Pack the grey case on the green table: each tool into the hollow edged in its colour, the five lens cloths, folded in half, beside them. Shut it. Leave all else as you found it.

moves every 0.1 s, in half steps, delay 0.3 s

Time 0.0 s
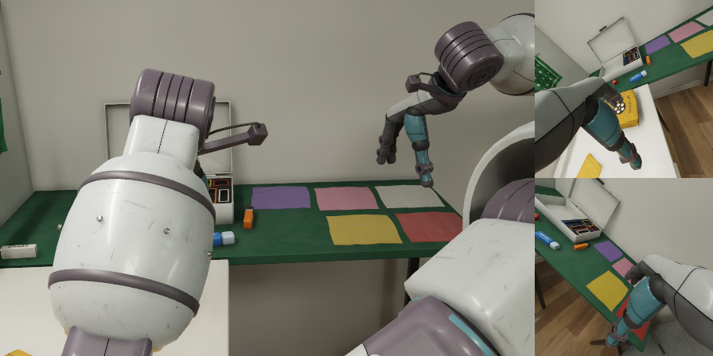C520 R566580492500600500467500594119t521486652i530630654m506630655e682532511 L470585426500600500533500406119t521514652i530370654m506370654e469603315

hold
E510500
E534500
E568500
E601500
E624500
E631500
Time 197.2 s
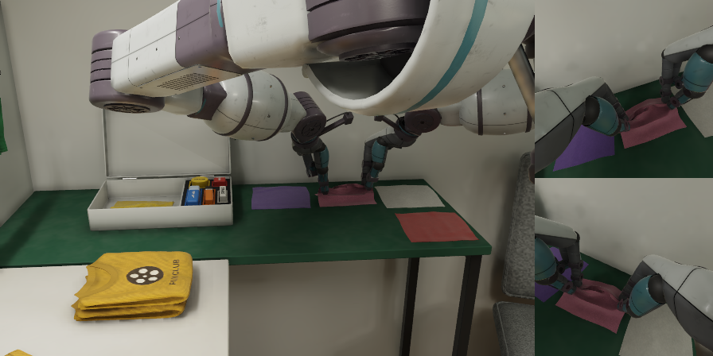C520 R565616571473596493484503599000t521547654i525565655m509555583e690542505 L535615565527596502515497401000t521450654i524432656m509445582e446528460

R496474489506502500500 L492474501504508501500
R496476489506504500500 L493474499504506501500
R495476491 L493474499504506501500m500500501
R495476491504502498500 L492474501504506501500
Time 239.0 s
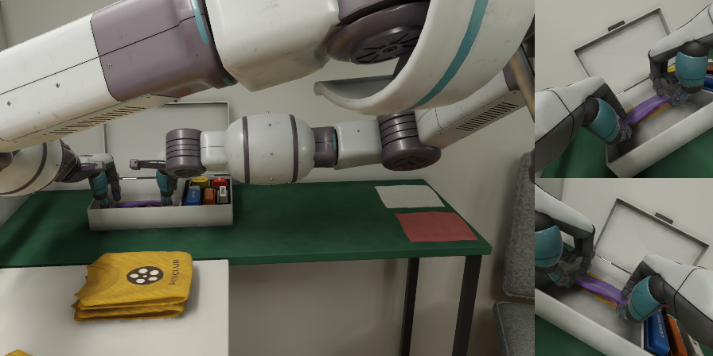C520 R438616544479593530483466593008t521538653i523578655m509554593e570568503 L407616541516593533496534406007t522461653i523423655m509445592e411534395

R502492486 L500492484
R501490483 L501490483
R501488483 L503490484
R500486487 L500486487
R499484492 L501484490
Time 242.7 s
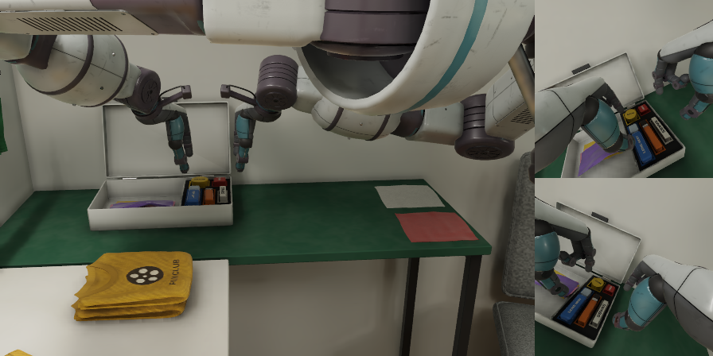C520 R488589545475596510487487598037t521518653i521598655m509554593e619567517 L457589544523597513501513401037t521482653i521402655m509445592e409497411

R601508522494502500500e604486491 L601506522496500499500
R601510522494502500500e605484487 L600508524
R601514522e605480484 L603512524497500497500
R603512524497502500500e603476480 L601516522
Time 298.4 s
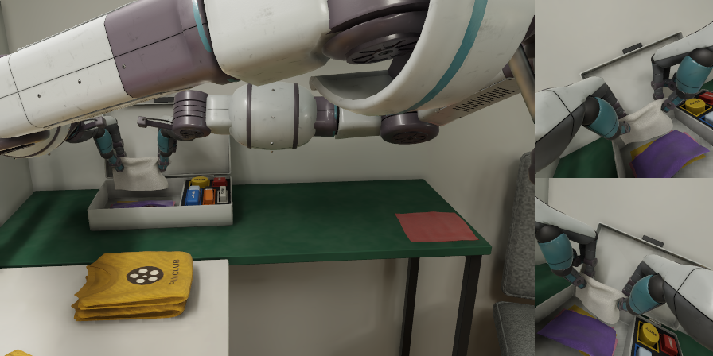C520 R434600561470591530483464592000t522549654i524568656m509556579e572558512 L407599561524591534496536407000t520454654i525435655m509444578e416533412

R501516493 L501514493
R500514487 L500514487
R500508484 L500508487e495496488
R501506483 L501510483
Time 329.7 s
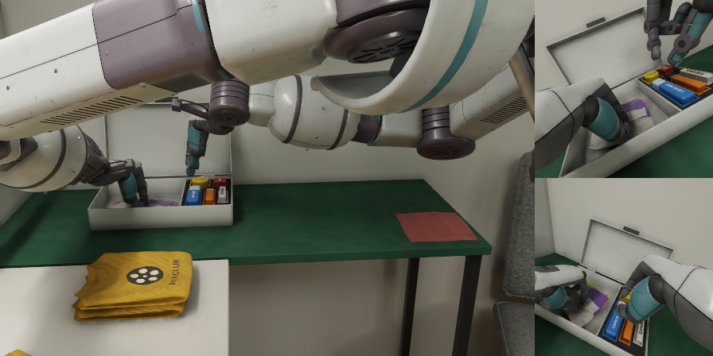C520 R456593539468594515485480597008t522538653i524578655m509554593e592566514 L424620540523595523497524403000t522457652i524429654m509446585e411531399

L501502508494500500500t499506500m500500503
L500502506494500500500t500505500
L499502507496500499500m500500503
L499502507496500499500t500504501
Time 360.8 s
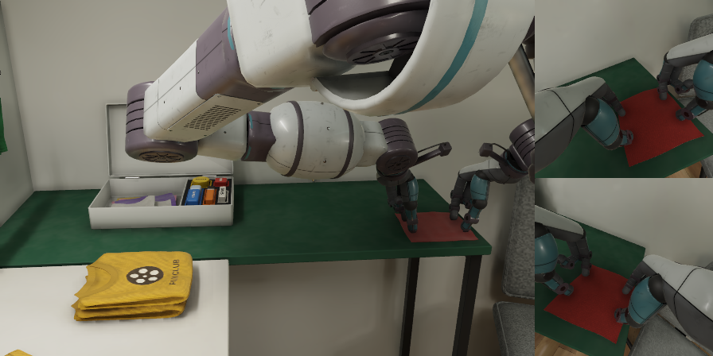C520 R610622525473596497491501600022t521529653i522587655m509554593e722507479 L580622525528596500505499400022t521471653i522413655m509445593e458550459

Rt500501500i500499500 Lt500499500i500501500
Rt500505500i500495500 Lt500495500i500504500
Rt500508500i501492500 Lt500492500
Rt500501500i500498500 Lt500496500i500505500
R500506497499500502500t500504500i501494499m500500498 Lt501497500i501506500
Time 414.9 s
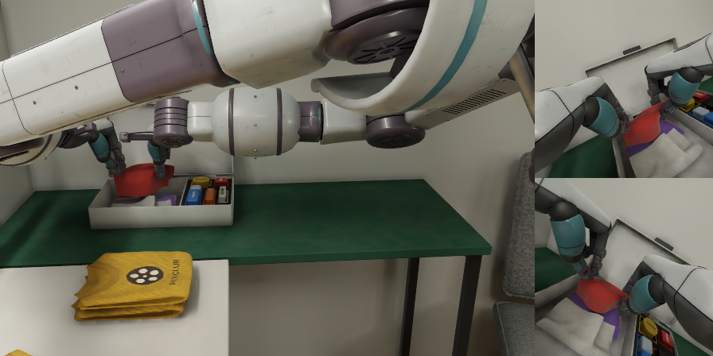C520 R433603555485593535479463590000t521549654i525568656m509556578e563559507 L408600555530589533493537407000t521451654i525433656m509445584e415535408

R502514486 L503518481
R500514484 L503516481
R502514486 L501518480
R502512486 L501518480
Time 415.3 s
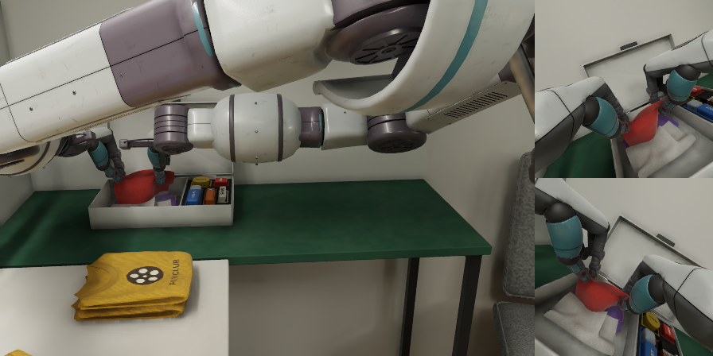C520 R434606552485593535479463590000t521549654i525568656m509556578e564560506 L408604550530589534493537407000t521451654i525433656m509445584e414536404

R502512486 L501518480e496502483
R499510486 L501516480e496500483
R500512484 L502518478
R500510484 L504516480
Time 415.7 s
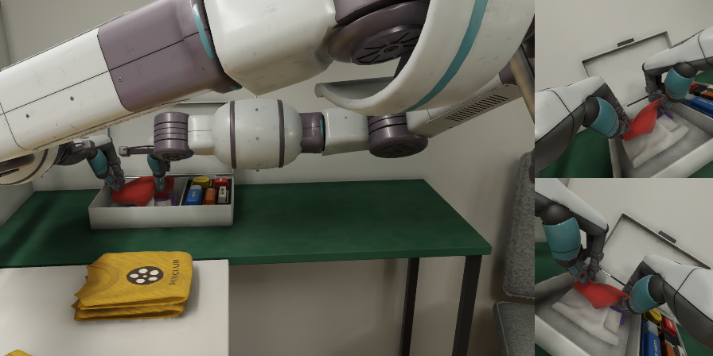C520 R434609549485593535479463590000t521549654i525568656m509556578e564562505 L408607546530589534493537407000t521451654i525433656m509445584e414538400

R502512486 L502518478
R500510487 L500516482
R501508490 L499512486
R499506492 L502508491
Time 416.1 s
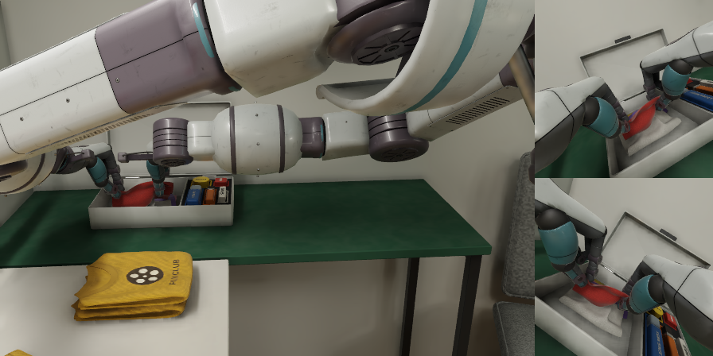C520 R434611546485593535479463590000t521549654i525568656m509556578e564564503 L409611542530589534493537407000t521451654i525433656m509445584e413539397

L501502496
hold
hold
hold
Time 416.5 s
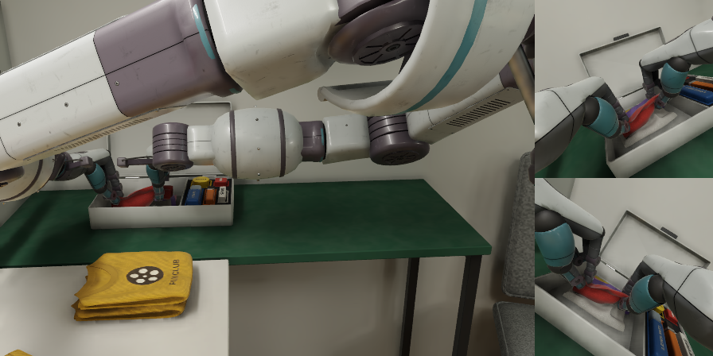C520 R434612545485593535479463590000t521549654i525568656m509556578e564565503 L409612540530589534493537407000t521451654i525433656m509445584e413540395

R500500497498500499500 L501500498497500500500
R501500493496500499500e497494503 L500500494494500500500
R501498490493500499500 L499498492493500499500
R502498488490500499500 L500500487490500499500
R502500486487500500500 L503502487490500499500
R502500486487502500500 L500498487490500499500
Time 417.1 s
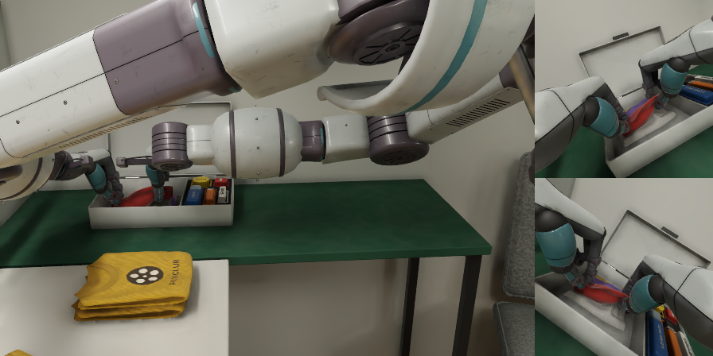C520 R434612543485594532479465591000t521549654i525568656m509556578e564564503 L409612539530590531493534406000t521451654i525433656m509445584e413538395

R500498487490500499500 L500498487490500499500
R500500487490500499500 L499498489488500498500
R501498490493500499500 L501500490490502499500
R501500490493500499500 L501500493493500499500
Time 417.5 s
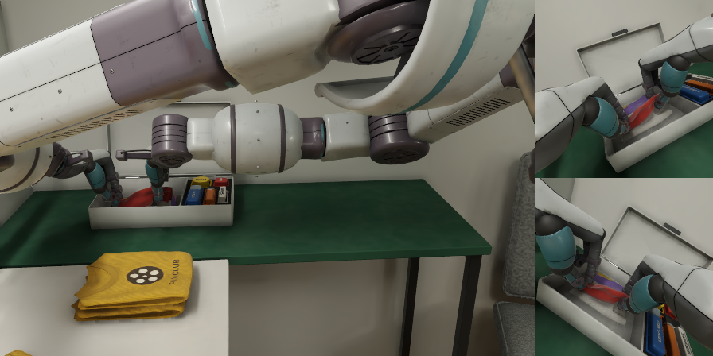C520 R434612541486596525480472594000t521549654i525568656m509556578e564565503 L409612537531592525493528404000t521451654i525433656m509445584e411534395

hold
hold
hold
L500500500i501508498
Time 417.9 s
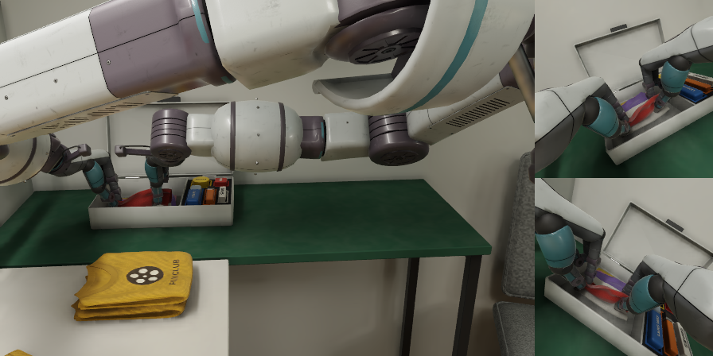C520 R434612538486597520479477595000t521549654i525568656m509556578e564565502 L409612535531593520494523403000t521451654i525433656m509445584e410531395

Rt501507497i501493498m500499503 Lt501498499i501504499m500501502
Rt500497499i499502499m500499507 Lt501504500i500496500m500501506
Rt500490499i498509499m500499512 Lt501508500i499489500m500500507
Rt500490499i498512499m500500511 Lt501509500i498486501m500500506
Rt500491500i499509500 Li499492500
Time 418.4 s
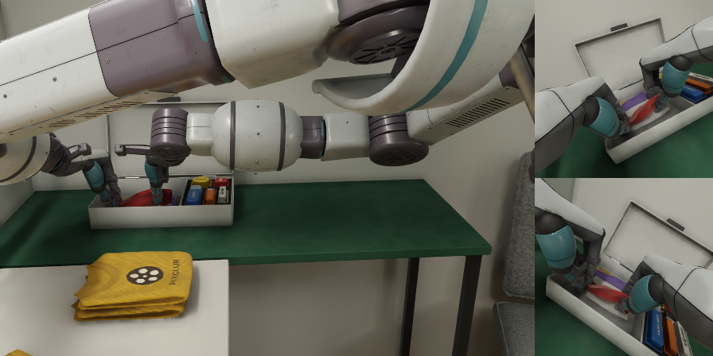C520 R434612538486597520479477595000t521549654i525568656m509555580e564565502 L409612535531593520494523403000t521453654i525433656m509446586e410531395

Rt500496500 Lt500503500i500498499
Rt500499500i500499500
Ri500499500
hold
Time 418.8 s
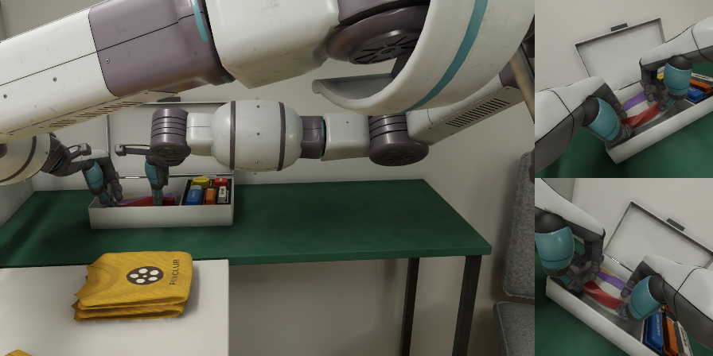C520 R434612538486597520479477595008t521538653i523578655m509555592e564565502 L409612535531593520494523403007t522461654i524423655m509446593e410531395

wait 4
R501498498 L500498500
R501494493497500500500 L500494497497500500500
R500492484 L500488494
R501490480496500499500 L499484492496500499500e494478498
R502488478496500499500 L498486490e493478496
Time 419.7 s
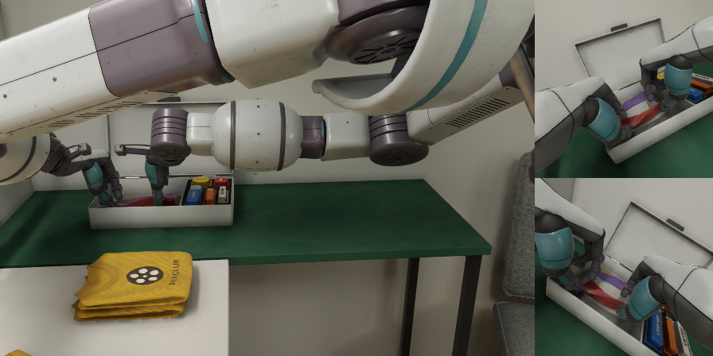C520 R434612538486597519479478595008t521538653i523578655m509555592e564565502 L409612534531593519494522403007t522462654i524423655m509446593e410531395

R503484484497500500500 L498482493497500500500e493480496
R503486487499500502500 L501488493
R502484491497500503500 L500482497
R502482491 L498482496
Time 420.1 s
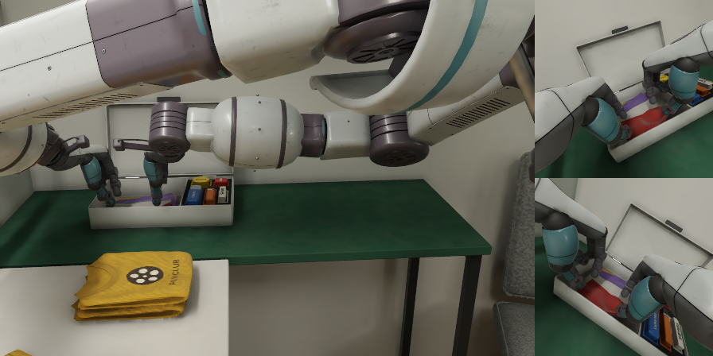C520 R435609533486598517479480596008t521538653i523578655m509555592e564566502 L409609532531593517494520402007t522462654i524423655m509446593e409527394

R504484493500500503500e508496509 L498482496
R505482494499498504500e509494511 L498482496
R511476499499498507500 L494476498
R516468506498498509500 L492468501
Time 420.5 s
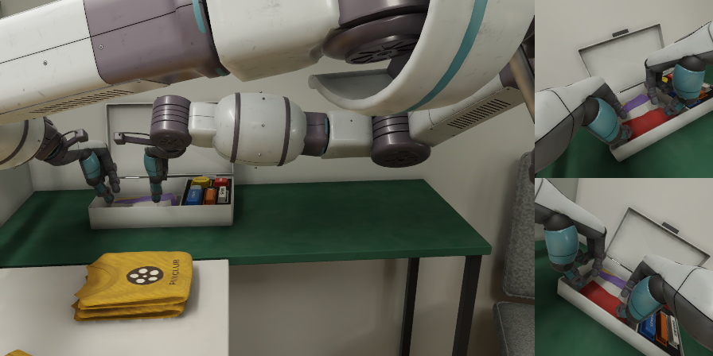C520 R435606532484597516479481596008t521538653i523578655m509555592e566566503 L409605532531594517494520402007t522462654i524423655m509446593e408525393

R519468505499498510500 L490466502500500503500
R519466505499498510500 L492466504
R519466505498498512500 L489466504503500503500
R519468505499498510500 L489468504
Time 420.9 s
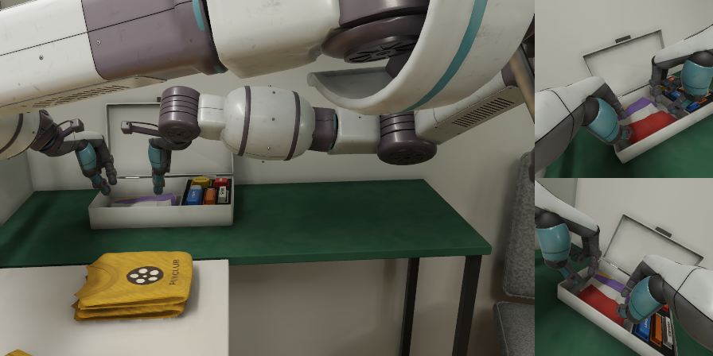C520 R439599532477596515479480596008t521538653i523578655m509555592e571566506 L407598532530594517493520402007t522462654i524423655m509446593e407522391

R513482503499498507500 L493480502
hold
hold
L500502500
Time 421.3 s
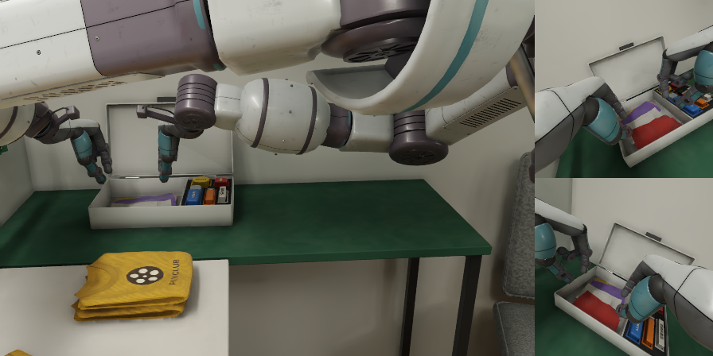C520 R441593533471595515479479596008t521538653i523578655m509555592e577567508 L406593532530594518493521402007t522462654i524422655m509446593e407520391

hold
hold
hold
R500496503503496497500t501498500i500502500e499488510 L502500494t500501500i500499500
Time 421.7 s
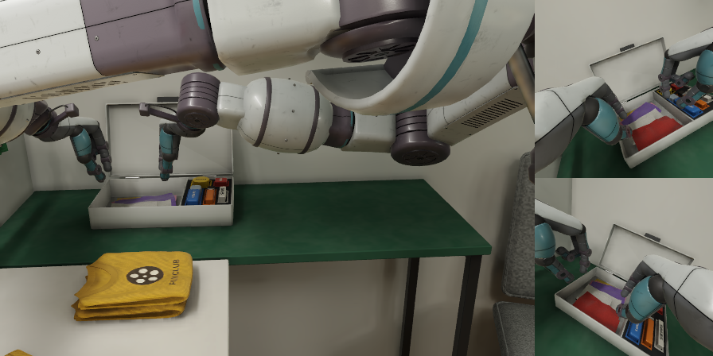C520 R441593533471595514479479596008t521538653i523578655m509555592e577567508 L406593532530594518493521402007t522462654i524422655m509446593e407520391

R499490507505492494500t500495500i499506500 L502498486502500501500t500505500i499495500
R498480514508486491500t500492500i499509500 L502496476503500503500t500508500i499492500
R497474516509480489500t500490500i499510500 L504494470505498504500t500508500i499492500e492488462
R497470519512476486500t500489500i498511500 L506494465506498502500i499495500e494488458
R499470520512474486500t500488500i499511500 L505494463507500504500e495490454
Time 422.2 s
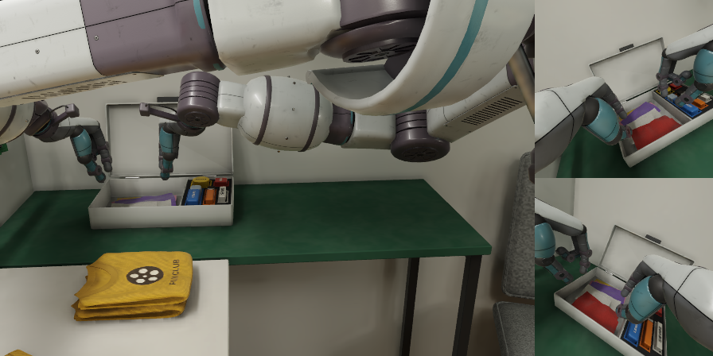C520 R441592534473595516475478594012t521535653i523581655m509555592e577564511 L406593531529594519493521403011t522464654i523420655m509446593e406519387

R500466521512474486500t500488500i499511500 L505494463507500504500
R500470521512476486500t500488500i500511500 L507498461506500502500
R499470520512476486500t500489500i500511500 L505496463506500502500
R499468520513474485500t500489500i500510500e508454528 L505494463505500504500
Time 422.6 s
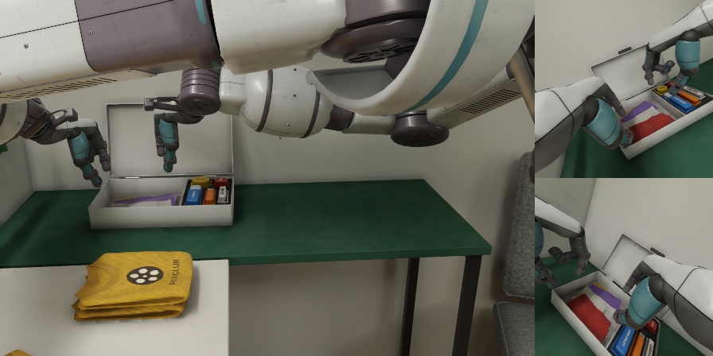C520 R441586538480596520457473586033t521522653i521595655m509555592e579556517 L407591524526594523493526404020t521470654i522413655m509446593e405517378

R499468520513474485500e508452528 L507494464505498504500
R498468522512474486500e508454525 L507494464506498502500
R498474522512474486500 L508496462506500502500
R498472524512476486500 L504494461506500502500
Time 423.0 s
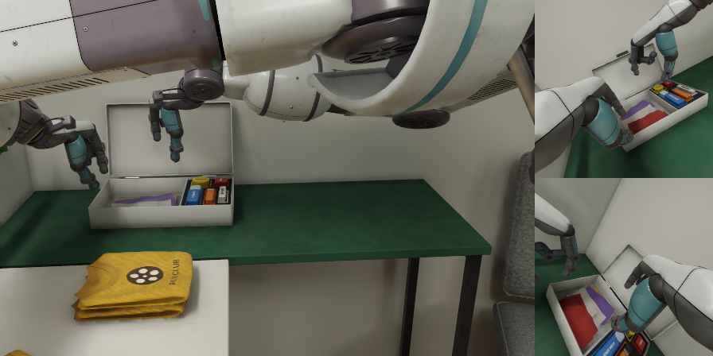C520 R441579543487595527437471572055t521507653i521609655m509555592e580547522 L408590515523593527493530405021t521470654i522413655m509446593e405515369

R499474523512476486500 L505494463506500502500
R498476524512474486500 L505498463506500502500
R498476524512474486500 L506494465506498502500
R497474526512474486500 L506494468505498504500
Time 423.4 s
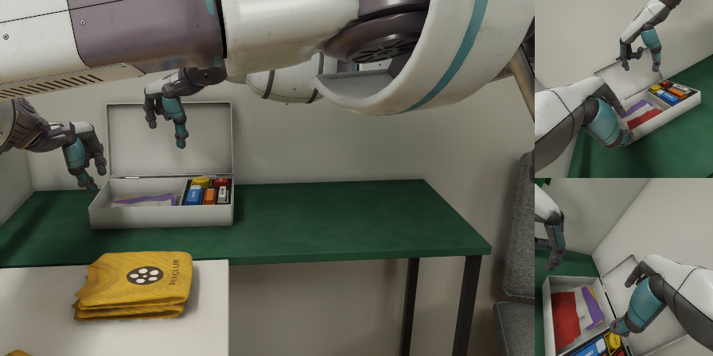C520 R441573548492594533423473557056t521505653i521610655m509555592e581539526 L409589507521593531493533406021t521471654i522413655m509446593e405514359

R497474531512476486500e501452517 L503496474503500503500
R496474541512476486500 L503500481
R494472547512476486500 L502500491
R494476550510474485500 L501498498502500501500
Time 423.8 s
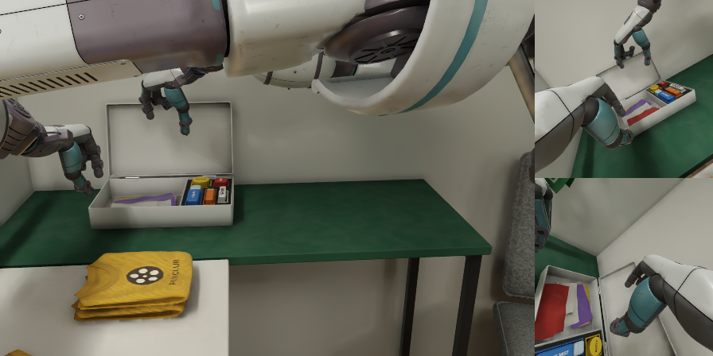C520 R440569553495591541411477540056t521505653i521610655m509555592e582531529 L410588501518592535493537407021t521471654i522413655m509446593e406512352

R493478552512474486500
R492478553512474486500
R492480553513474485500
R492480553512476486500e486456504
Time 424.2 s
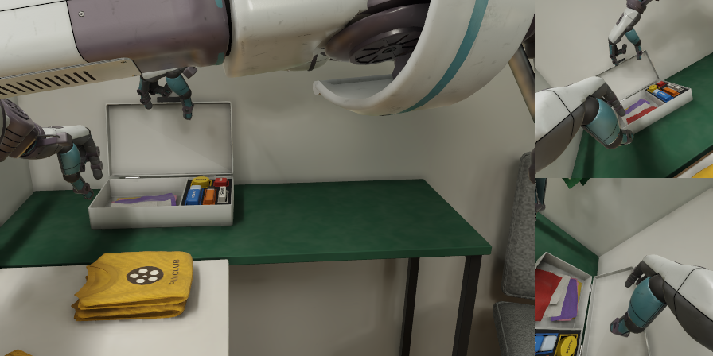C520 R439564563497588547404484524056t521505653i521610655m509555592e581522532 L410588500518592536493537407021t521471654i522413655m509446593e406512350

R492484553512476486500
R493484549512478489500
R493488539509482492500
R497492526505488494500
